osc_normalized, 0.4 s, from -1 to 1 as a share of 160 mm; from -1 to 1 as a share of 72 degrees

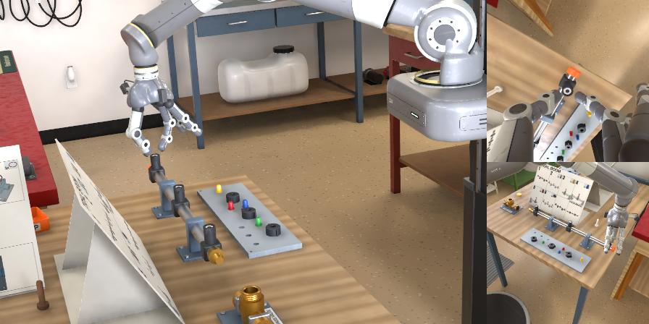R 643 -436 138, 0 0 -100, -85 -53 0, 23, tips 0 -24 176, 30 120 160, 0 22 178, -30 121 160. Base. Camera 786 1535 735, -17 -93 -32, -98 21 -7

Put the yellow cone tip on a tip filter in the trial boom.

[-0.275, 0.126, -0.022, 0.000, 0.000, 0.000, 0.70, 0.000, 0.000, 0.000, 0.000, 0.004, -0.006, 0.000, 0.000, 0.000, 0.000, 0.009, -0.002, 0.000, 0.000, 0.000]
